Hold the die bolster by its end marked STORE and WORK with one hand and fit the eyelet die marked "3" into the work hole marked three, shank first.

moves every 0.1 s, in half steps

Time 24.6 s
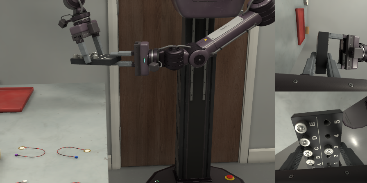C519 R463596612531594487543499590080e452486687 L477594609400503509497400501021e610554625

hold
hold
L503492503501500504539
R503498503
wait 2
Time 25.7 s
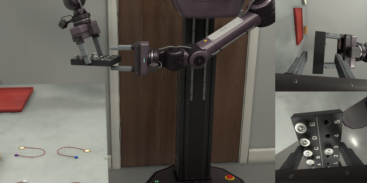C519 R464596612531594487543498590080e452487686 L477593609400500509500400500060e610555626

hold
R497498497500506500500 L510498502
R489506488500516503500 L523498501
R481520474501530504500 L537498498
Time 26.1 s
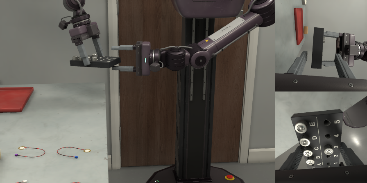C519 R462598611529595486548498588080e451488685 L479593609400501508499400500060e612555625

R473534462503544506500 L550498500
R468544454504554507500 L557498499
R462548451503560509500 L558496498
R464550449503560506500 L548496499
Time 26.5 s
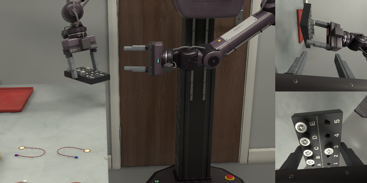C519 R455608600518596479578499563080e446499679 L490593608400501508499400500060e623553623

R463552452501560504500 L531498501
R465554451500560503500 L517498503
R462554451499560501500
R468550456497552500500
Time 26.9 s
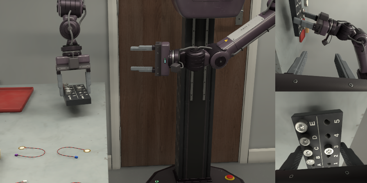C519 R447622589506597475598500522080e442518673 L494593608400501509499400500060e626552622

R478544468499540501500
R488532481499524501500
R497518494500510500500
R501506501
